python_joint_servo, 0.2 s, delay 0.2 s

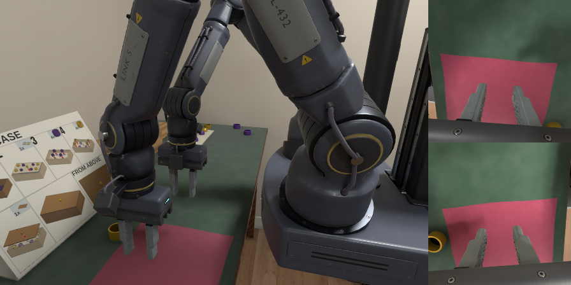R joints -28 54 9 105 -39 40 -21, 374 43 124, -1 0 -100, -100 0 1, 36. L joints 10 31 -1 122 -40 30 -66, 373 265 122, 0 -1 -100, 100 0 0, 36. Torso joints 584. Base. Camera 145 634 464, 24 -92 -32, -97 -25 2
right.servo_j([-0.497, 0.947, 0.164, 1.831, -0.675, 0.703, -0.366])
right.gripper.move(0.036)
left.servo_j([0.181, 0.541, -0.022, 2.121, -0.704, 0.518, -1.144])
left.gripper.move(0.036)
torso.move(0.584)
base.move(0.000, 0.000, 0.000)

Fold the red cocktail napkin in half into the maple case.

right.servo_j([-0.521, 1.120, 0.069, 1.806, -0.757, 0.532, -0.295])
left.servo_j([0.133, 0.759, -0.169, 2.096, -0.838, 0.301, -1.015])
